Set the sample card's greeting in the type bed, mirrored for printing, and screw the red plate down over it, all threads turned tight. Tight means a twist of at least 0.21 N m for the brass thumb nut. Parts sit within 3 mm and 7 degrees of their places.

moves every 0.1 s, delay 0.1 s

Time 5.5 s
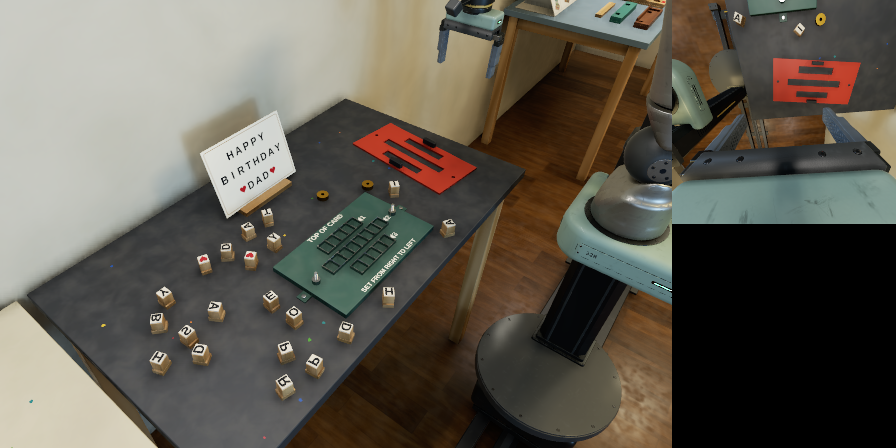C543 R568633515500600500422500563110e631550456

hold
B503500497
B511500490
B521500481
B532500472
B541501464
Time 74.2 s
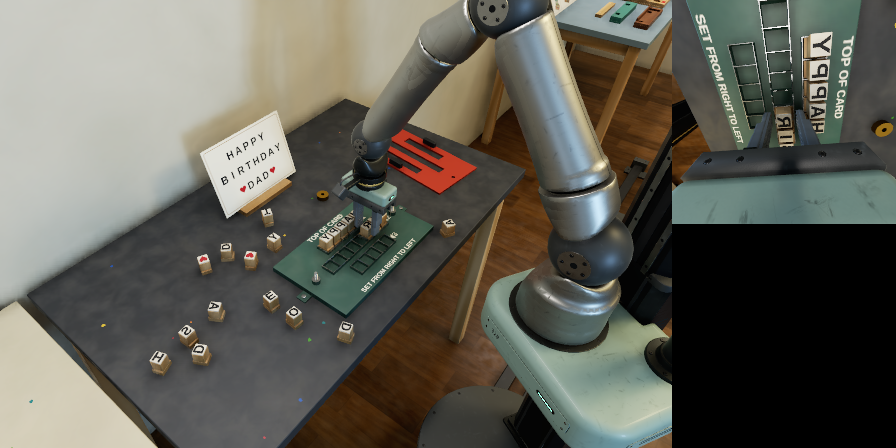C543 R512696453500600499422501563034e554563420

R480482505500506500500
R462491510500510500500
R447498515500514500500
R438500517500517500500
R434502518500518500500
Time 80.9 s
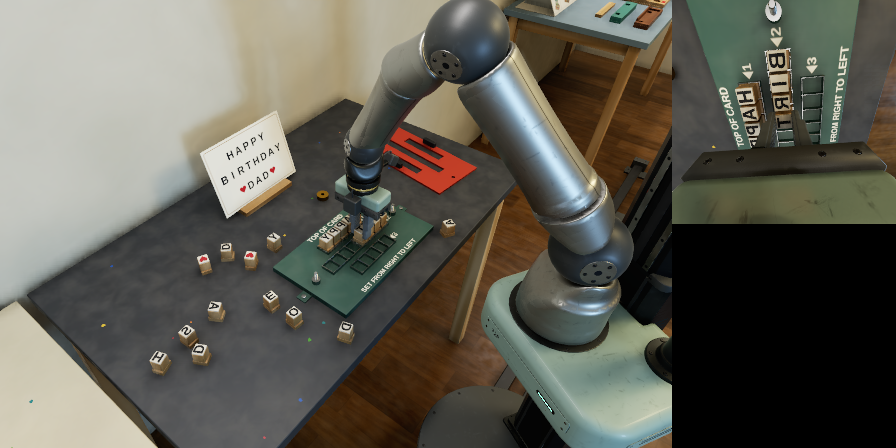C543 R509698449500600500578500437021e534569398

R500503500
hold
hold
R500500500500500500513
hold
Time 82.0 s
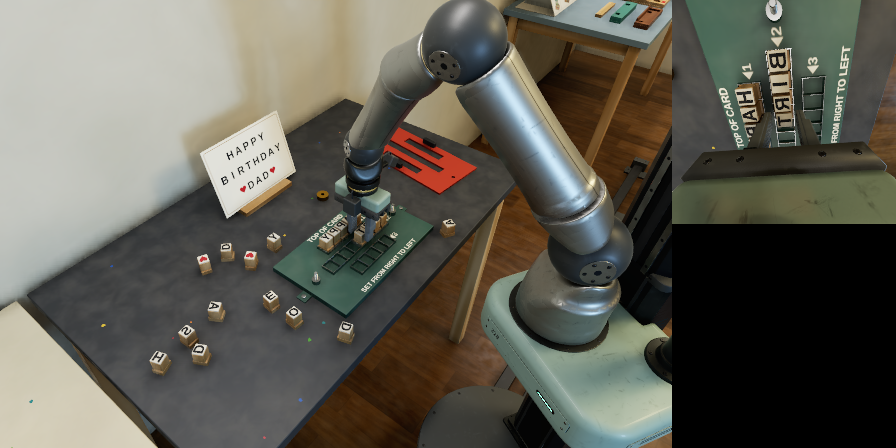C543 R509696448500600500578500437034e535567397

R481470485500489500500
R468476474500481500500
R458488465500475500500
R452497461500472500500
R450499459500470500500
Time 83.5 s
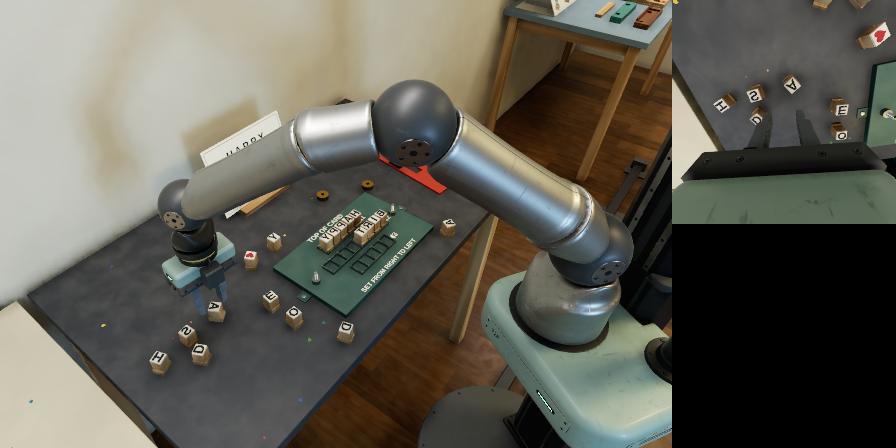C543 R434687386500600500563500578034e514588375

R456515464500474500500
R463520470499479501500
R476517481499486501500
R487510491500493501500
R495503497500497501500
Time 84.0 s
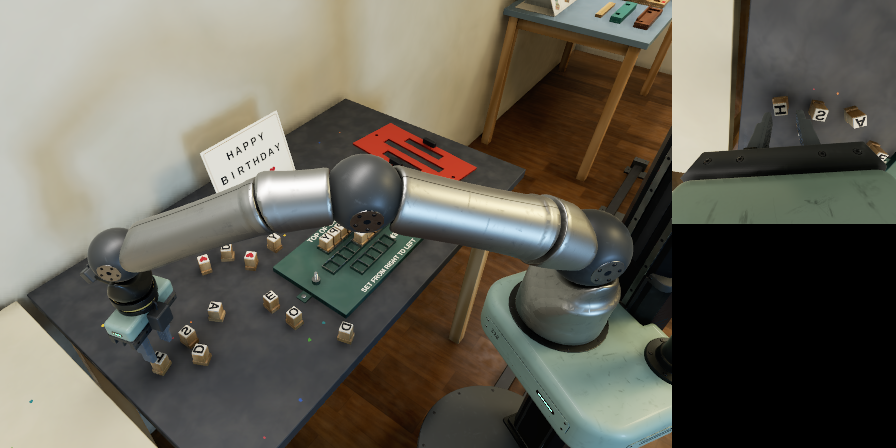C543 R417695372501600500533500594034e504609373

hold
hold
hold
R500505500
R499510500
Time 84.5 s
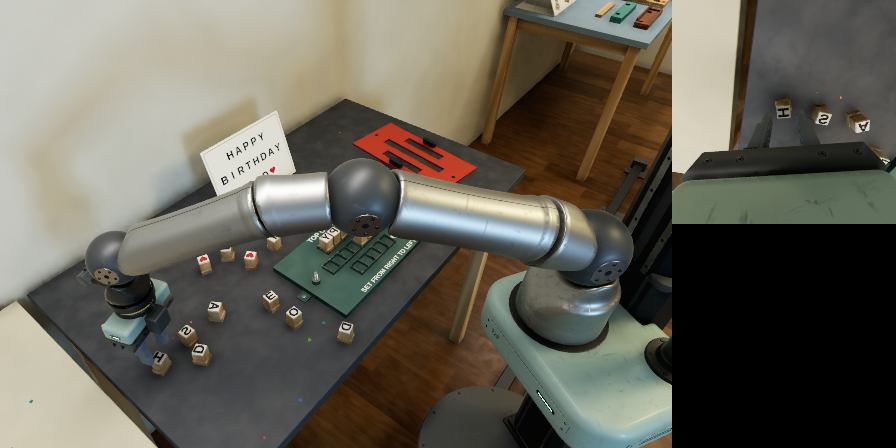C543 R417695372500600500532500595034e503610373

R499513500
R500513500
R500511499
R500508499
R500504500
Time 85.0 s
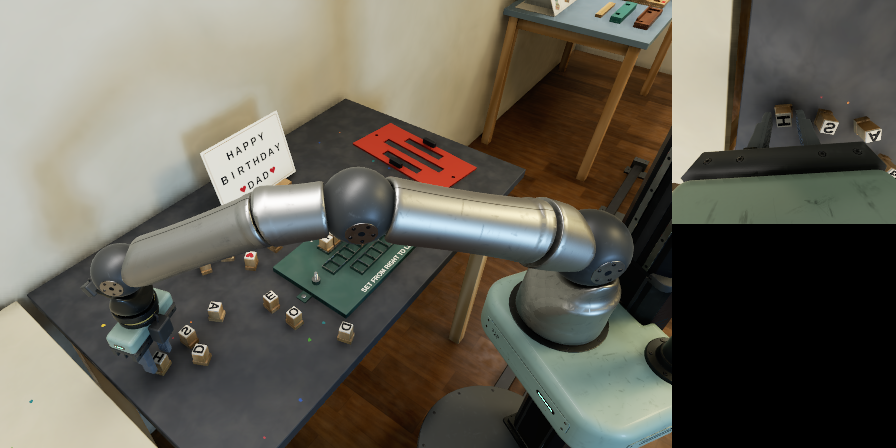C543 R417702372500600500532500595034e502613373

R500502500
R500501500500500500466
hold
R500500500
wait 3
R503494503500502500500
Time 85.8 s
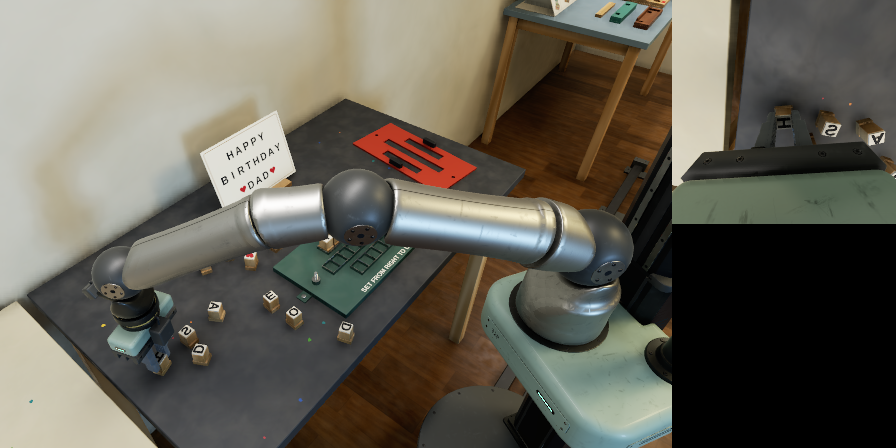C543 R417702372500600500532500595021e502613373

R509486507500505500500
R521471517500513500500
R532461526500521500500
R543464535500527500500e531445502
R549475540500530499500
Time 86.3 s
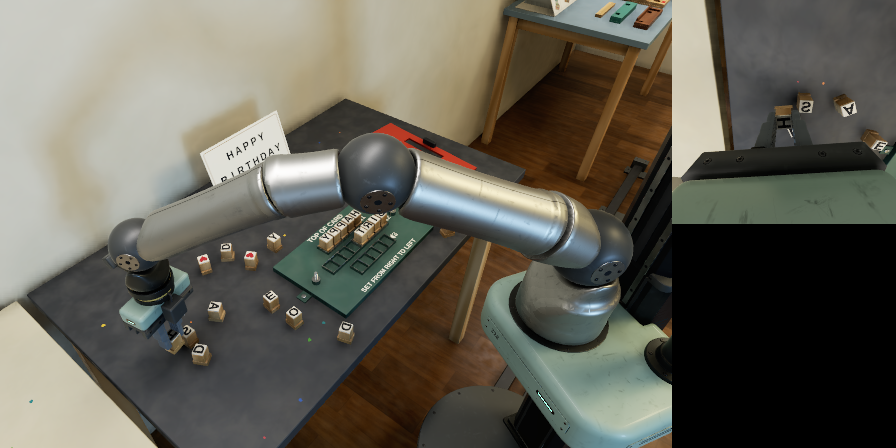C543 R428689381499600500554501584021e513591374

R552487542500532499500
R552496542500533499500
R552500542500532499500
R552500542500532499500
R552500542500533499500
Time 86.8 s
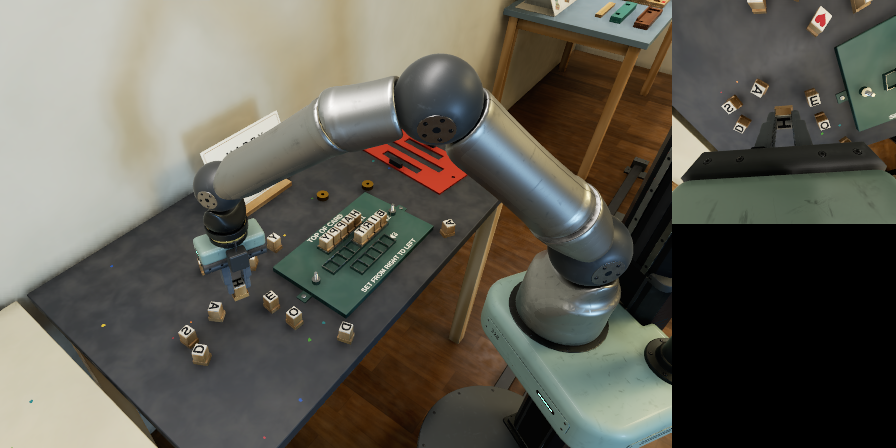C543 R456684404500600499593501537021e528573379

R551500542500533499500
R551500542500532499500
R551500541501532499500
R551502541501532500500
R550504541500531500500
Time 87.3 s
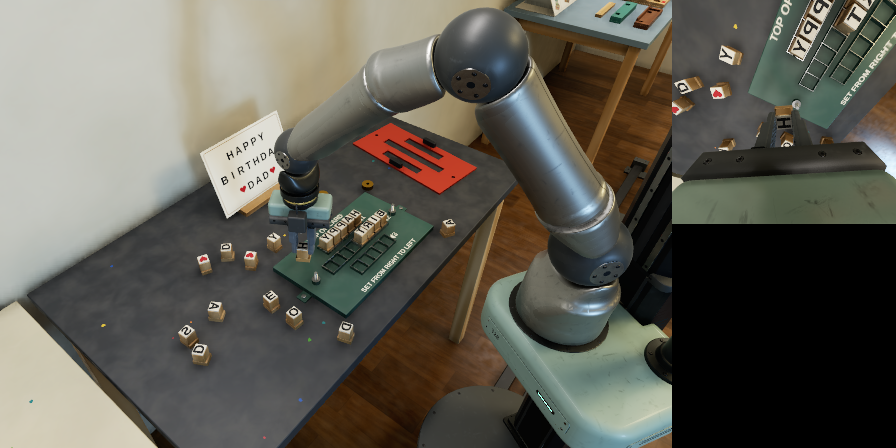C543 R485684427500600500597500475021e538565385

R545507537500528500500
R538510530500523499500
R525509519500515499500
R512506510500508500500
R504502504
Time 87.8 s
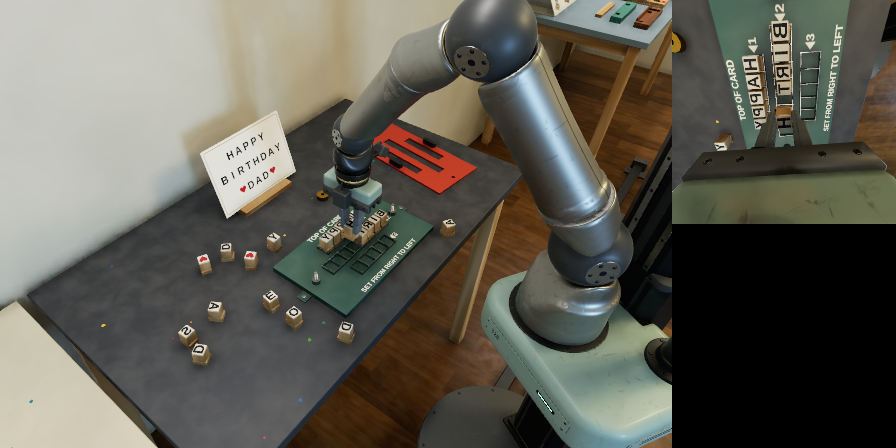C543 R505688443500600499578500437021e539564391

hold
hold
hold
hold
R500506500
R501511500500500499500
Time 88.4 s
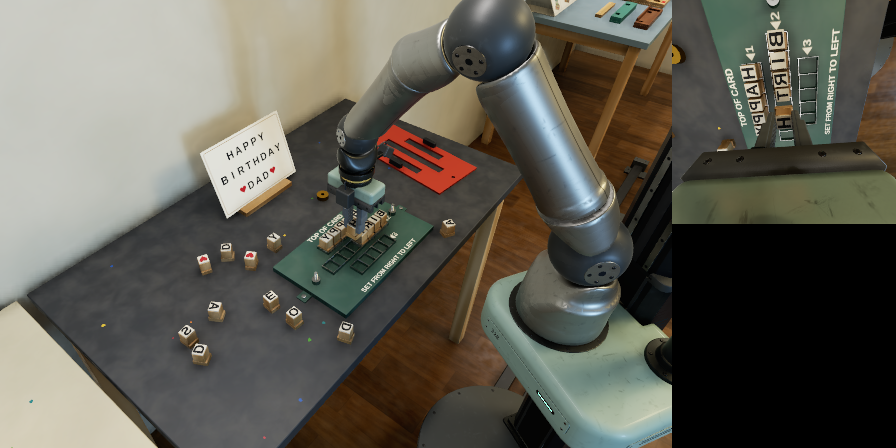C543 R505689444500600500577500436021e538565392

R500514500
R500514500
R500513500
R500511500
R500509500
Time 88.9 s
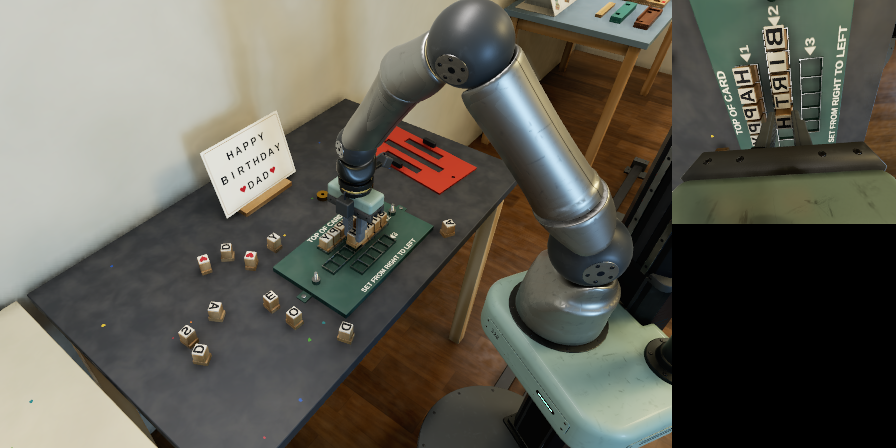C543 R505696444501600500577499436021e534568394

R500506500
R500504500
R500503500
hold
hold
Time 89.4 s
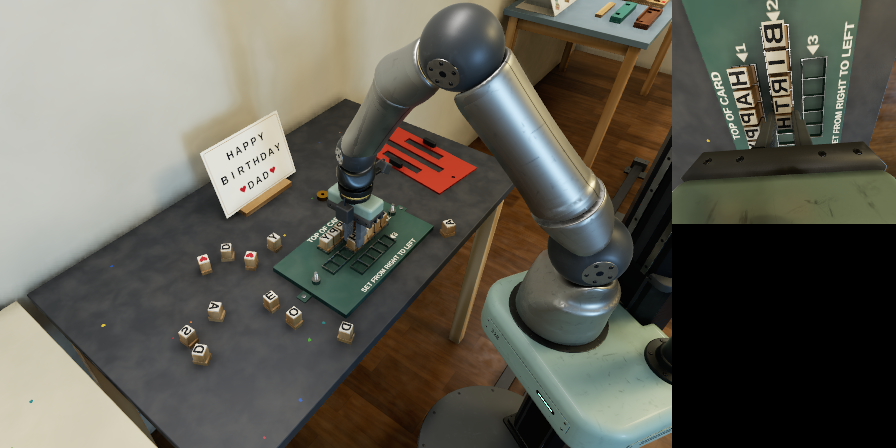C543 R505699444500600500577499436021e533569395

R500501500500500500513
hold
hold
hold
R500497500
R500492500
